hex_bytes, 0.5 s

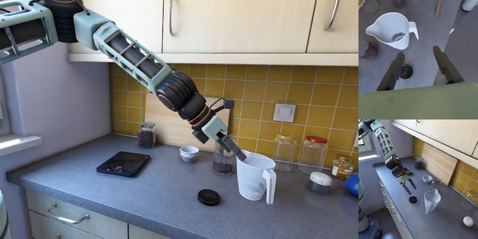R 162 181 439, 73 68 5, 19 -12 -98, 62. Camera 374, 1 21 98, 100 -5 0

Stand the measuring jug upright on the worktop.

7FF7F77FD800800800000
